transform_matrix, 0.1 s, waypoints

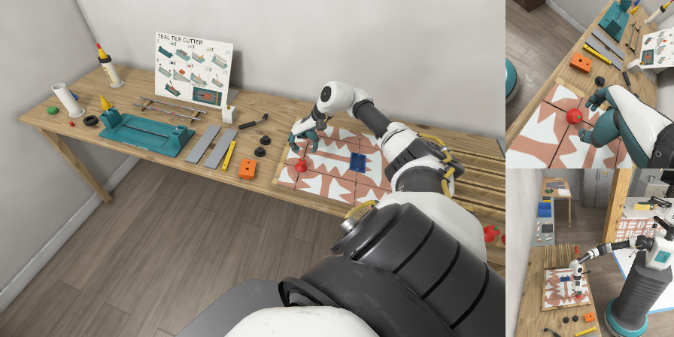R 376 -570 118, -24 -12 -96, 86 42 -27, 44, tips 14 17 124, 24 76 125, 7 76 125, -10 40 66, -22 39 59. Base. Head -40 50. Camera 50 -56 706, 49 -41 -77, -64 -77 0
matrix: -0.439 0.865 -0.244 0.376 0.899 0.422 -0.122 -0.570 -0.003 -0.272 -0.962 0.118; gripper: 0.044; thumb: 0.014 0.017 0.124; index: 0.024 0.076 0.125; middle: 0.007 0.076 0.125; ring: -0.010 0.040 0.066; little: -0.022 0.039 0.059
base: 0.000 0.000 0.000
head: -0.698 0.871

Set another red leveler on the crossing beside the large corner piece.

matrix: -0.436 0.866 -0.246 0.376 0.900 0.419 -0.120 -0.570 0.000 -0.274 -0.962 0.126; thumb: 0.014 0.018 0.124; index: 0.024 0.075 0.125; middle: 0.007 0.077 0.125; ring: -0.010 0.041 0.066; little: -0.021 0.039 0.059
head: -0.690 0.863
